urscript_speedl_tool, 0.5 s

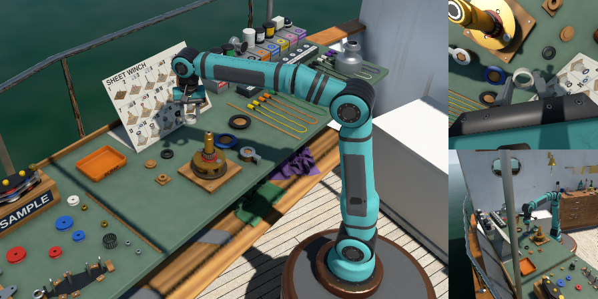R -125 998 1379, 0 100 0, -99 0 -14, 40. Base. Camera 1168, 0 64 77, 100 0 0

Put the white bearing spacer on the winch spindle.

speedl(in_tool([0.177, -0.078, -0.074, 0.00, 0.00, 0.00]), a=5)
rq_move(184)
set_base([0.000, 0.000, 0.000])
